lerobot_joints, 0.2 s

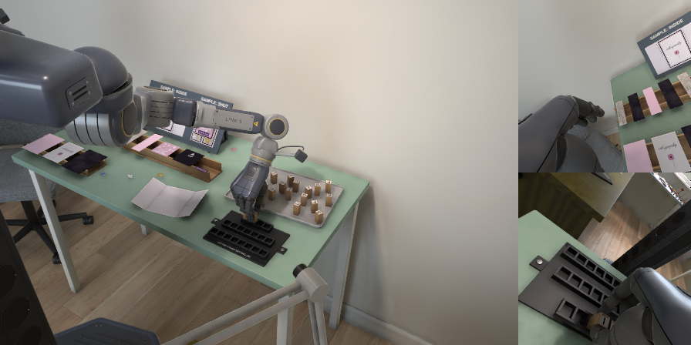R joints -9 66 97 67 -96 -102 134, 354 -398 38, 0 0 -100, -96 29 0, 4, tips 15 32 124, 16 58 126, 6 45 63, -10 43 56, -22 42 51. L joints 70 72 -52 111 65 -98 24, 455 330 321, 0 0 -100, -100 0 0, 96, tips 15 12 123, 21 -106 124, 4 -106 125, -13 -107 122, -28 -104 102. Torso joints 499. Base. Camera -504 -684 801, 78 25 -57, 30 -95 0
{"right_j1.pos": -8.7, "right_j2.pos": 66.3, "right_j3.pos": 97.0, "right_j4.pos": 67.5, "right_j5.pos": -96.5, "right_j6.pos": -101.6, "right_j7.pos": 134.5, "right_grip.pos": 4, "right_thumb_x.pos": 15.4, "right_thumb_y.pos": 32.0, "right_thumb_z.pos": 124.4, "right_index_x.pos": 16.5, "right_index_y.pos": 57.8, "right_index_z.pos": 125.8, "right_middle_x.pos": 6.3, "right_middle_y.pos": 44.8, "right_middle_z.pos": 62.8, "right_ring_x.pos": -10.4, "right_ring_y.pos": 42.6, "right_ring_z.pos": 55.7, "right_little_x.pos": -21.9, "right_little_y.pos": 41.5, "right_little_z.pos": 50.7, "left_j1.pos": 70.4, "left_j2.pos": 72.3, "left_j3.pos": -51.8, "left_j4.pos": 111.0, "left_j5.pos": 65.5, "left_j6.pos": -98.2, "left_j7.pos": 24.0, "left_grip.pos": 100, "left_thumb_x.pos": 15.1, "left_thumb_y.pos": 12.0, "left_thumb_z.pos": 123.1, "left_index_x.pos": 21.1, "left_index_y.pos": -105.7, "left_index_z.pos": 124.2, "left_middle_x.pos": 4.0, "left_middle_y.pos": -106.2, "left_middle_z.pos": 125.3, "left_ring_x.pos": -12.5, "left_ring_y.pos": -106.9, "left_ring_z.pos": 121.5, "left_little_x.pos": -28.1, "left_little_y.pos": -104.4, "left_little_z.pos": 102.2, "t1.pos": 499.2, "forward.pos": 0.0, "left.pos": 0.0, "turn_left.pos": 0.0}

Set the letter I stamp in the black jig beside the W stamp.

{"right_j1.pos": -8.6, "right_j2.pos": 65.9, "right_j3.pos": 97.1, "right_j4.pos": 67.0, "right_j5.pos": -96.1, "right_j6.pos": -101.2, "right_j7.pos": 134.8, "right_grip.pos": 0, "right_thumb_x.pos": 16.1, "right_thumb_y.pos": 44.0, "right_thumb_z.pos": 120.3, "right_index_x.pos": 18.1, "right_index_y.pos": 45.6, "right_index_z.pos": 121.7, "right_middle_x.pos": 6.3, "right_middle_y.pos": 44.8, "right_middle_z.pos": 62.7, "right_ring_x.pos": -10.7, "right_ring_y.pos": 42.9, "right_ring_z.pos": 55.6, "right_little_x.pos": -21.5, "right_little_y.pos": 41.5, "right_little_z.pos": 50.6, "left_j1.pos": 70.4, "left_j2.pos": 72.2, "left_j3.pos": -51.8, "left_j4.pos": 111.0, "left_j5.pos": 65.5, "left_j6.pos": -98.2, "left_j7.pos": 24.0, "left_grip.pos": 100, "left_thumb_x.pos": 15.1, "left_thumb_y.pos": 12.0, "left_thumb_z.pos": 123.1, "left_index_x.pos": 21.1, "left_index_y.pos": -105.7, "left_index_z.pos": 124.2, "left_middle_x.pos": 4.0, "left_middle_y.pos": -106.2, "left_middle_z.pos": 125.3, "left_ring_x.pos": -12.5, "left_ring_y.pos": -106.9, "left_ring_z.pos": 121.5, "left_little_x.pos": -28.1, "left_little_y.pos": -104.4, "left_little_z.pos": 102.2, "t1.pos": 499.2, "forward.pos": 0.0, "left.pos": 0.0, "turn_left.pos": 0.0}
